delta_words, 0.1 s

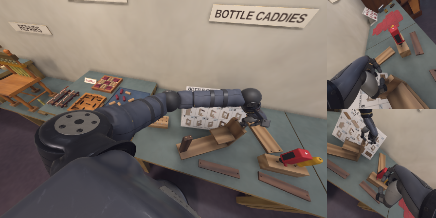R 545 411 11, 0 100 1, 20 -1 98, 7, tips 18 31 106, 18 63 108, 7 44 74, -10 40 66, -21 39 59. L 435 493 290, 0 100 0, -100 0 -4, 7, tips 17 -31 106, 18 -62 108, 6 -43 74, -10 -40 64, -22 -39 59. Base. Head 40 51. Camera 726, 0 77 63, 100 0 0

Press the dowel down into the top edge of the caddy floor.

R right 0t500500500i500499500m499500500r500500500l500500500 L right 5 down 3 tipnear 1 tipright 1 close 1t500500500i500500500m500500500r500500501l500500500 B500500500 E499500
